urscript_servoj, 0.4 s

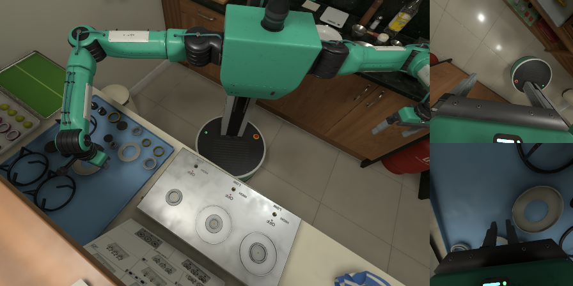R joints 73 88 -84 98 88 -79 28, 466 -605 60, 0 0 -100, -31 -95 0, 20. L joints 103 105 -81 130 -78 109 -153, 312 503 246, 0 0 -100, 0 -100 0, 110. Torso joints 606. Base. Camera 726 -186 833, -46 4 -89, -6 100 7
servoj([1.2700, 1.5356, -1.4609, 1.7113, 1.5290, -1.3837, 0.4972]) # right
rq_move(208) # right
servoj([1.7967, 1.8267, -1.4091, 2.2604, -1.3670, 1.8991, -2.6785]) # left
rq_move(0) # left
set_torso([0.606])
set_base([0.000, 0.000, 0.0000])

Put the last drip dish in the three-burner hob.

servoj([1.2451, 1.5653, -1.4656, 1.6607, 1.5449, -1.3506, 0.4162]) # right
set_base([0.000, 0.000, -0.0003])
